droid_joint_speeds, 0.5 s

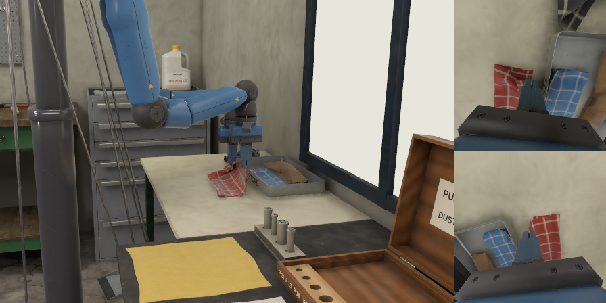R joints -17 4 99 -1 -102 -66, 445 -105 903, 1 -1 -100, -99 12 -1, 2. L joints -13 7 86 0 -94 -84, 472 126 855, 0 0 -100, 99 -12 0, 2. Torso joints 786. Base. Camera -31 -1522 1289, 27 93 -23, 96 -28 1

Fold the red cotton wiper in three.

[-0.13, -0.28, 0.19, -0.16, 0.42, 0.12, 1.00, 0.01, 0.01, -0.04, 0.01, -0.03, -0.01, 1.00, 0.000, 0.000, 0.000, 0.000]
